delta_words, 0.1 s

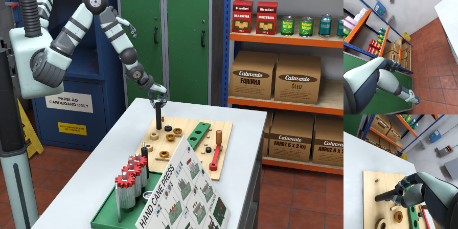R -78 892 1772, 1 100 0, 89 -1 46, 15, tips 13 24 104, 20 52 105, 5 52 105, -8 34 51. L -246 767 2240, 0 100 0, -93 0 -36, 81, tips 13 10 103, 18 -89 104, 3 -89 105, -11 -90 102. Base. Camera 1013, -1 47 88, 100 3 0

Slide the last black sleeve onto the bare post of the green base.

R right 3 up 32 near 3 cw 1 close 14t501511497i500495499m500494498r500500499 L right 1 B500500500
